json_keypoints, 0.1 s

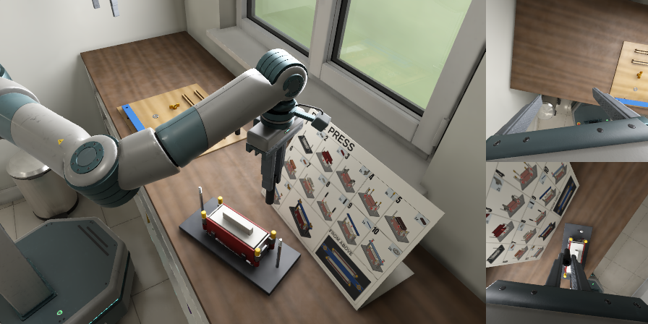R 376 -818 245, 0 1 -100, -100 -2 -1, 18. L 676 256 292, 0 0 -100, 0 -100 0, 128. Base. Camera -72 -1119 795, 56 48 -68, 65 -76 0
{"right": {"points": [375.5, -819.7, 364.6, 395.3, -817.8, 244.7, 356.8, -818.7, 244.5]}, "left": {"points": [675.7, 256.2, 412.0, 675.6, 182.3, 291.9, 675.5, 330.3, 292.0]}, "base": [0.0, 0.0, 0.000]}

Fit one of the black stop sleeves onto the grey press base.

{"right": {"points": [338.2, -873.0, 365.9, 348.4, -872.6, 245.9, 328.2, -873.1, 245.8]}, "left": {"points": [675.7, 256.3, 411.9, 675.7, 182.3, 291.9, 675.5, 330.3, 292.0]}}
